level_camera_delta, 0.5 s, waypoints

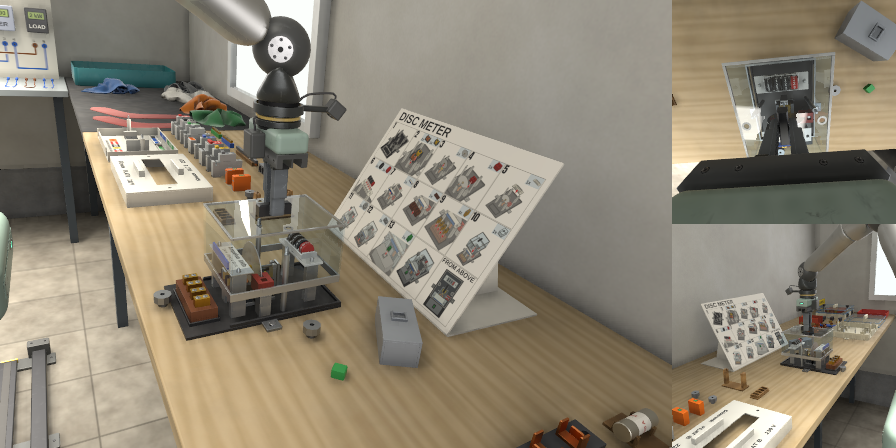R -68 258 681, 0 100 1, 49 0 -87, 13. Base. Camera 414, 4 38 92, 99 -10 0

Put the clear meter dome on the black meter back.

R500538500499500500493 B500500500
